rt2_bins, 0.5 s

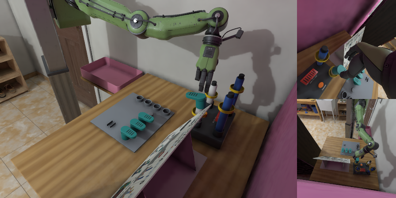R 338 -745 281, 7 5 -100, -82 -57 -9, 52, tips 15 13 125, 23 80 125, 6 80 125, -10 40 66. Base. Camera -148 -1140 662, 40 68 -61, 86 -51 0

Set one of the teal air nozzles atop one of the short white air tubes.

0 127 126 124 97 137 120 118 128 128 128 128 128 128 128 128 128 128 128 128 128 128 128
